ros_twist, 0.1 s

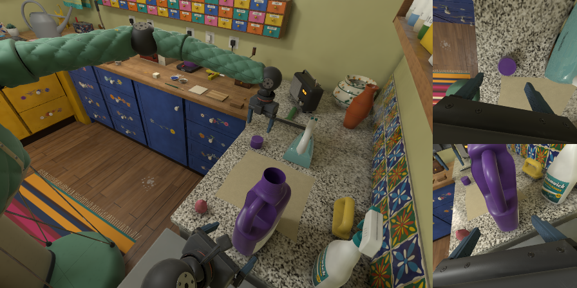R 772 -344 127, 70 43 -56, 53 -85 0, 110. L 1036 111 122, 0 0 -100, 59 -81 0, 88. Camera 660 -535 639, 21 72 -66, 97 -24 5

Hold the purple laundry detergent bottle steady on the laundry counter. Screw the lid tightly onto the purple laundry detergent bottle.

right_twist: {linear: {x: 0.000, y: -0.001, z: 0.000}, angular: {x: 0.00, y: 0.00, z: 0.00}}
right_gripper: {position: 0.110}
left_twist: {linear: {x: 0.018, y: -0.004, z: -0.098}, angular: {x: 0.00, y: -0.01, z: 0.07}}
left_gripper: {position: 0.088}
